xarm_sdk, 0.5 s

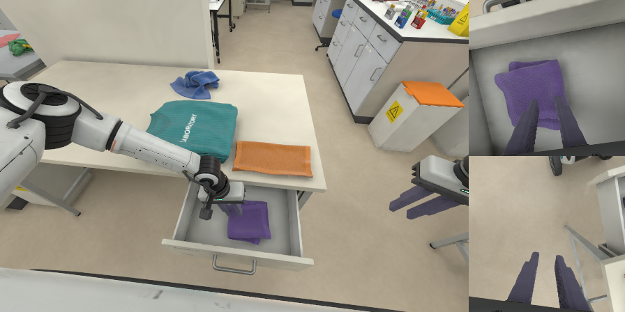R 365 -397 922, 5 0 -100, 43 90 3, 28. L 385 31 745, 0 -25 -97, 1 97 -25, 28. Base. Head 6 52. Camera 145 7 1364, 62 6 -78, 10 -100 0
right.set_servo_cartesian([365.1, -397.0, 922.0, 178.5, 2.7, 154.3])
right.set_gripper_position(185)
left.set_servo_cartesian([385.2, 31.3, 744.5, -165.4, 0.4, 179.6])
left.set_gripper_position(189)
base.move(0.0, 0.0, 0.0)
head.move(5.7, 51.6)

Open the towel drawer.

right.set_servo_cartesian([365.1, -397.0, 921.9, 178.5, 2.7, 154.3])
left.set_servo_cartesian([385.0, 14.4, 743.3, -168.5, 0.0, 179.5])
base.move(0.0, -0.1, 0.0)
